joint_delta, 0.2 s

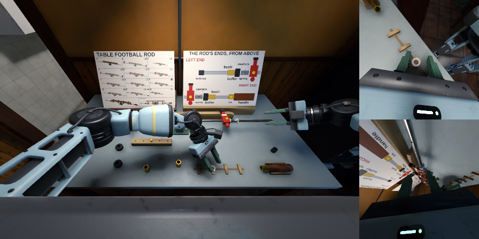R joints 104 80 -109 91 -32 46 55, 492 -402 1042, 44 70 -56, -80 1 -61, 38. L joints 87 5 -97 82 -60 61 -73, 315 -141 953, -52 -47 -71, -68 73 1, 42. Torso joints 504. Base. Head 0 46. Camera 112 -1 1429, 69 0 -72, 0 -100 0

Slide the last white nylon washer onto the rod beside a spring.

R499500500500501500499500 L497495501494499502489500 B500500500
